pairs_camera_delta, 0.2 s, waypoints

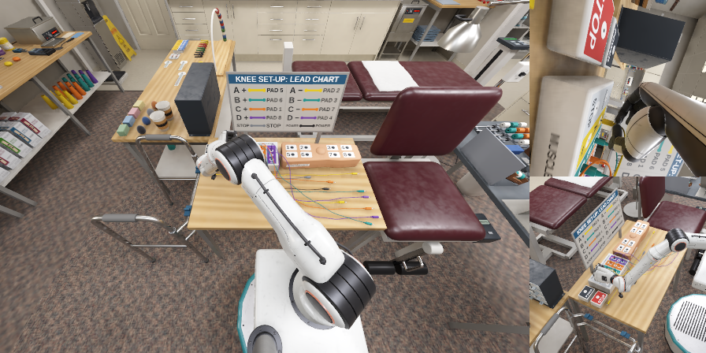R -124 -179 1062, 78 -18 60, -51 -74 44, 0, tips 25 53 154, 26 79 157, 9 61 105, -14 57 94, -31 55 85. Base. Head 0 54. Camera 864, 0 -58 -81

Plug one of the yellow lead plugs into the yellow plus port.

position x=+0 y=+1 z=+2 grip=+1 thumb thumb_x=+0 thumb_y=+4 thumb_z=+0 index index_x=+1 index_y=-5 index_z=+0 middle middle_x=+0 middle_y=+0 middle_z=+0 ring ring_x=+0 ring_y=+0 ring_z=-1 little little_x=+0 little_y=+0 little_z=+0 | base forward=+0 left=+0 turn_left=+0.0 | head pan=-0.6 tilt=-0.3
